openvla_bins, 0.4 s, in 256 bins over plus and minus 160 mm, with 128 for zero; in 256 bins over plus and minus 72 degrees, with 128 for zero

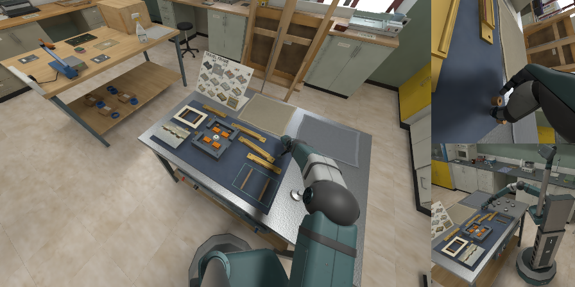R 430 24 875, 42 46 78, -12 -83 55, 18, tips 15 24 125, 15 70 125, 6 43 74. Base. Head 84 56. Camera 770, 0 -56 -83

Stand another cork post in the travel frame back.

128 129 128 127 128 128 21 128 135 128 128 123 129 128 128 128 128 128 128 128 128
